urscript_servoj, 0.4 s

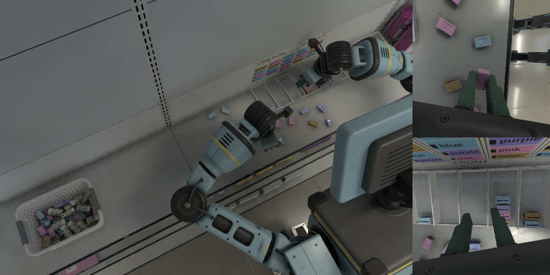R joints 118 28 -75 94 -95 94 -126, 550 -90 1075, 22 14 -97, 22 -97 -9, 30. L joints 118 42 -77 113 -70 92 -25, 412 126 1059, -14 -24 -96, -98 18 10, 16. Torso joints 427. Base. Camera 177 484 2136, 30 -16 -94, -44 -90 1
servoj([2.0557, 0.4809, -1.3057, 1.6489, -1.6502, 1.6422, -2.1952]) # right
rq_move(186) # right
servoj([2.0553, 0.7265, -1.3368, 1.9756, -1.2130, 1.6082, -0.4444]) # left
rq_move(219) # left
set_torso([0.427])
set_base([0.000, 0.000, 0.0000])

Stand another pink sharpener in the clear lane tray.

servoj([1.9672, 0.5223, -1.2195, 1.9961, -1.7446, 1.3787, -2.3442]) # right
servoj([1.9882, 0.7494, -1.3481, 1.8265, -0.9881, 1.4207, 0.0997]) # left
rq_move(227) # left
set_base([0.000, 0.000, 0.0001])
